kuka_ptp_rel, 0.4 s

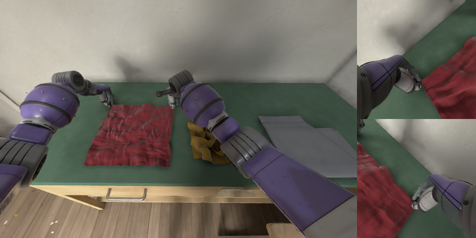R joints 76 -2 -40 60 16 -67 23, 656 32 146, -1 1 -100, 97 24 -1, 5, tips 14 37 124, 21 57 125, 4 56 125, -13 57 122. L joints 74 33 -24 56 48 -60 -12, 668 348 146, 0 -1 -100, -99 15 0, 3, tips 14 -38 124, 21 -56 125, 4 -56 125, -13 -57 122. Torso joints 433. Base. Head 0 49. Camera 163 0 605, 66 0 -75, 0 -100 0

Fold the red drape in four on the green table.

R: PTP_REL {A1 0.44, A2 -0.23, A3 0.11, A4 -0.69, A5 0.12, A6 0.16, A7 -0.21}
R: GRIP(4.3)
R: SET_thumb({thumb_x 0.9, thumb_y -2.1, thumb_z 1.0})
R: SET_index({index_x -0.7, index_y 1.4, index_z 0.0})
R: SET_middle({middle_x 0.0, middle_y 2.0, middle_z -0.3})
R: SET_ring({ring_x 0.0, ring_y 1.9, ring_z 0.0})
L: PTP_REL {A1 0.55, A2 -0.26, A3 -0.05, A4 -0.96, A5 0.08, A6 0.15, A7 -0.51}
L: GRIP(6.1)
L: SET_thumb({thumb_x 0.5, thumb_y 1.5, thumb_z 0.9})
L: SET_index({index_x 0.0, index_y -0.5, index_z 0.0})
L: SET_middle({middle_x 0.0, middle_y -1.5, middle_z 0.6})
L: SET_ring({ring_x 0.0, ring_y -1.4, ring_z 0.0})
